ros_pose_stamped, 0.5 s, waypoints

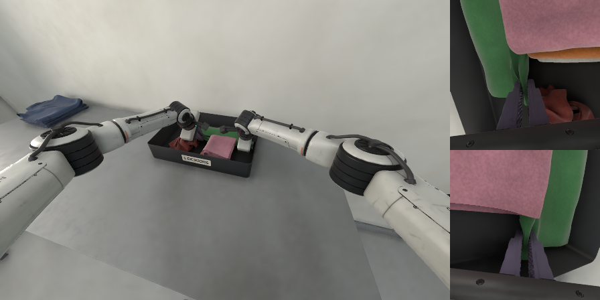R 708 -42 32, 53 -9 -84, 83 -14 54, 11. L 748 191 35, 54 -9 -84, -82 14 -55, 10. Base. Head 6 43. Camera 152 8 512, 73 7 -68, 10 -100 0
right_pose: {position: {x: 0.7077, y: -0.0418, z: 0.0324}, orientation: {x: 0.732, y: 0.620, z: 0.183, w: 0.215}}
right_gripper: {position: 0.0108}
left_pose: {position: {x: 0.7479, y: 0.1908, z: 0.0350}, orientation: {x: -0.617, y: 0.734, z: -0.218, w: 0.185}}
left_gripper: {position: 0.0101}
base: {forward: 0.0000, left: 0.0000, turn_left: 0.000}
head: {pan: 0.099, tilt: 0.750}

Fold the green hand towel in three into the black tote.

right_pose: {position: {x: 0.7038, y: -0.0405, z: 0.0326}, orientation: {x: 0.733, y: 0.621, z: 0.181, w: 0.213}}
right_gripper: {position: 0.0057}
left_pose: {position: {x: 0.7432, y: 0.1911, z: 0.0349}, orientation: {x: -0.619, y: 0.735, z: -0.212, w: 0.178}}
left_gripper: {position: 0.0062}
base: {forward: 0.0000, left: -0.0001, turn_left: 0.000}
head: {pan: 0.101, tilt: 0.749}
